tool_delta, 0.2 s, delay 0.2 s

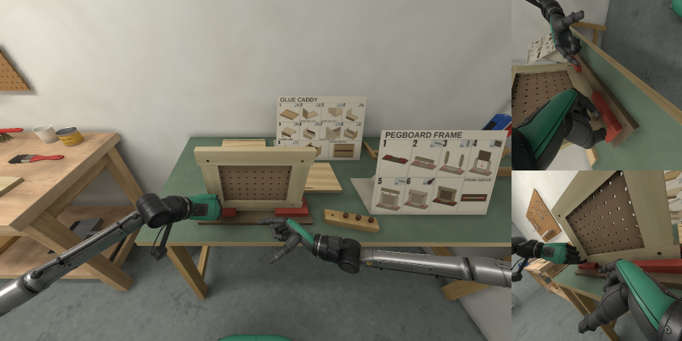R 31 505 265, -91 39 -16, -23 -15 96, 71, tips 15 -12 123, 15 106 123, 6 43 76, -10 40 66, -21 39 60. L -153 495 367, -14 71 69, -98 -17 -2, 13, tips 15 -26 124, 15 -66 125, 7 -43 75, -10 -40 66, -22 -39 59. Base. Head 0 39. Camera 557, 0 66 75, 100 0 0

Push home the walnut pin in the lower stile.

R514505500500500500491t500510502i500489502m500500498r500500500l500500500 L500501499500500500501t500500500i499498500m500500500r500500499l501499499 B500500500 E500500
